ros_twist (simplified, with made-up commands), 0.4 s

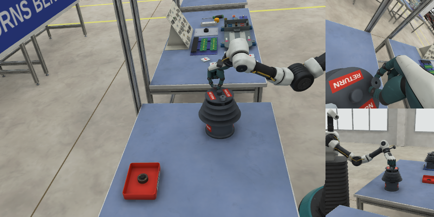R 586 -443 222, 0 -1 -100, 41 -91 1, 11, tips 24 28 124, 22 63 126, 7 45 63, -11 43 56, -22 42 51. Base. Camera 1152 620 923, -22 -80 -56, -93 34 -12

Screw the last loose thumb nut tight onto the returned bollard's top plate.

twist: {linear: {x: 0.002, y: 0.001, z: -0.001}, angular: {x: 0.00, y: 0.00, z: 0.00}}
gripper: {position: 0.000}
thumb: {thumb_x: 0.000, thumb_y: 0.000, thumb_z: 0.000}
index: {index_x: -0.001, index_y: 0.002, index_z: 0.004}
middle: {middle_x: 0.000, middle_y: 0.000, middle_z: 0.000}
ring: {ring_x: 0.000, ring_y: 0.000, ring_z: 0.000}
little: {little_x: 0.000, little_y: 0.000, little_z: 0.000}
cmd_vel: {linear: {x: 0.000, y: 0.000}, angular: {z: 0.002}}
